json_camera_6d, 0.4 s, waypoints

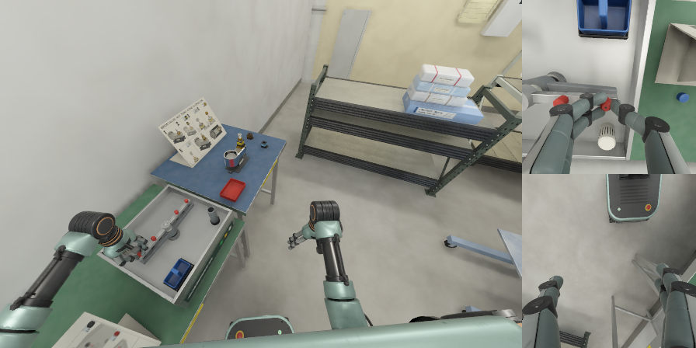R 190 274 709, 0 68 74, -100 5 -5, 126, tips 0 -75 146, 12 74 147, -12 74 147. L -454 295 654, 0 67 74, -41 67 -62, 5, tips 0 10 145, 12 -11 146, -12 -12 146. Base. Camera 1661, 0 -68 -74
{"right": {"position": [0.190, 0.274, 0.709], "rotation": [0.068, 0.734, -0.676, -0.998, 0.050, -0.046], "gripper": 0.126, "thumb": [0.000, -0.075, 0.146], "index": [0.012, 0.074, 0.147], "middle": [-0.012, 0.074, 0.147]}, "left": {"position": [-0.454, 0.295, 0.654], "rotation": [0.911, 0.305, -0.277, -0.412, 0.672, -0.616], "gripper": 0.005, "thumb": [0.000, 0.010, 0.145], "index": [0.012, -0.011, 0.146], "middle": [-0.012, -0.012, 0.146]}, "base": [0.000, 0.000, 0.000]}

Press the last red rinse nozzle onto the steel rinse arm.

{"right": {"position": [0.190, 0.274, 0.709], "rotation": [0.068, 0.733, -0.676, -0.998, 0.050, -0.046], "gripper": 0.126, "thumb": [0.000, -0.075, 0.146], "index": [0.012, 0.074, 0.147], "middle": [-0.012, 0.074, 0.147]}, "left": {"position": [-0.453, 0.295, 0.654], "rotation": [0.912, 0.305, -0.276, -0.411, 0.673, -0.615], "gripper": 0.015, "thumb": [0.000, 0.016, 0.145], "index": [0.012, -0.017, 0.147], "middle": [-0.012, -0.019, 0.146]}, "base": [0.000, 0.000, 0.000]}
